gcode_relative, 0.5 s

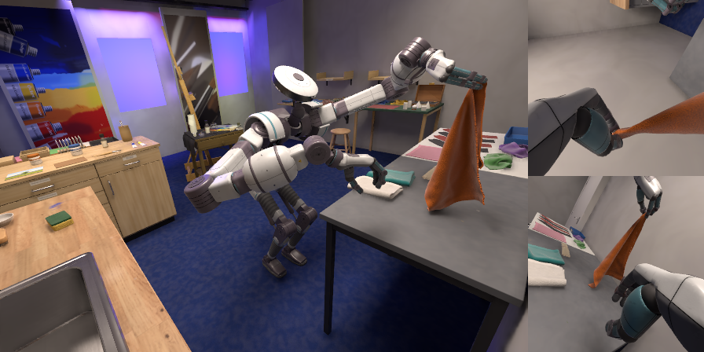R 689 -198 986, 25 29 -92, 59 71 39, 40, tips 21 28 153, 30 88 154, 6 88 154. L 871 95 1300, 87 28 -41, -31 95 0, 0, tips 19 -45 154, 25 -64 155, 5 -60 154. Base. Camera 1065 -972 1407, -72 57 -41, 65 76 -8

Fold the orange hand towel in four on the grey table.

T1 G91 G1 X0.0 Y0.0 Z0.0 A0.0 B0.0 C0.0 S39.5
T2 G91 G1 X-0.4 Y0.3 Z0.0
M100 (base) -0.7 -0.7 0.0
